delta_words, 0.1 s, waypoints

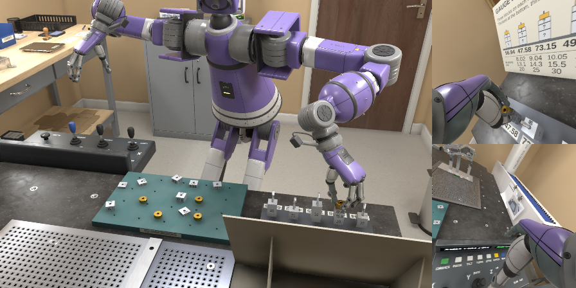R -409 423 1243, 0 100 0, -73 0 -68, 96, tips 15 -12 123, 21 106 124, 4 106 125, -13 107 122. L 301 605 790, 1 100 1, -70 0 72, 13, tips 17 -32 124, 24 -59 125, 6 -61 124, -10 -40 64. Camera 695, -1 48 87, 100 1 0

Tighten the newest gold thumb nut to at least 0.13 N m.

R right 0 tipaway 0 L right 2 up 1 cw 15 close 13t501470488i498513495m500512494r500500498
